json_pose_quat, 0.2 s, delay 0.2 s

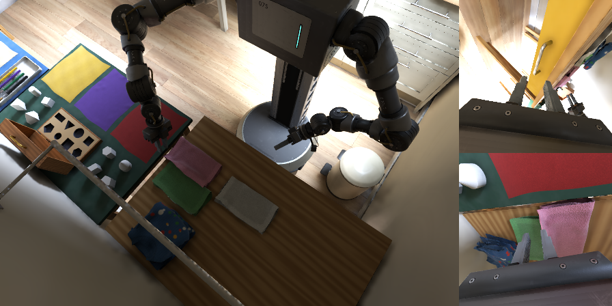R 635 -213 901, 34 21 -92, -94 0 -34, 22. L 297 157 767, 68 -50 -53, 62 0 79, 34. Base. Camera 775 355 1949, -25 -28 -93, -61 79 -8
{"right": {"position": [0.635, -0.213, 0.901], "rotation": [0.195, -0.705, 0.680, -0.050], "gripper": 0.022}, "left": {"position": [0.297, 0.157, 0.767], "rotation": [0.464, 0.694, 0.534, 0.135], "gripper": 0.034}, "base": [0.000, 0.000, 0.000]}

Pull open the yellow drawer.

{"left": {"position": [0.305, 0.154, 0.760], "rotation": [0.473, 0.689, 0.528, 0.150], "gripper": 0.027}}
